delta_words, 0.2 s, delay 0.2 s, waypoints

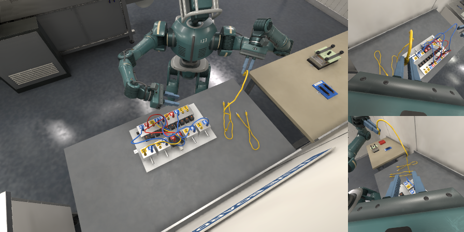R 21 695 482, 93 37 0, 0 0 -100, 32. L 352 636 610, -24 72 -65, -94 0 35, 11. Base. Camera 1955, 1 87 50, 100 -1 0

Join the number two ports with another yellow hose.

R right 66 down 7 away 19 cw 1 tipright 3 L right 17 up 103 away 2 tipnear 10 ccw 22 tipleft 2 close 11 B500499501
